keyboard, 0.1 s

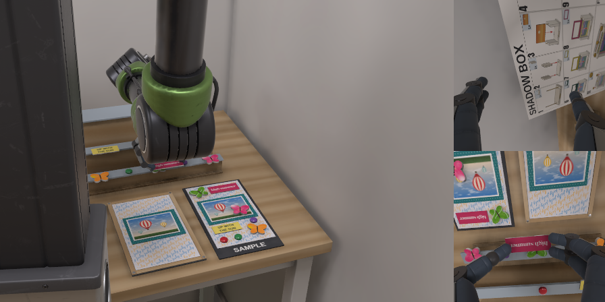R -98 674 1060, 0 100 0, -93 0 -37, 54, tips 0 -35 134, 12 36 136, -12 36 135. L -709 455 1052, -31 71 63, 1 66 -75, 126, tips 0 75 145, 12 -74 147, -12 -74 147. Camera 740, 3 51 86, 100 -5 0

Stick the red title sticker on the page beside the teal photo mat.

R> a5 f11 s13 x15
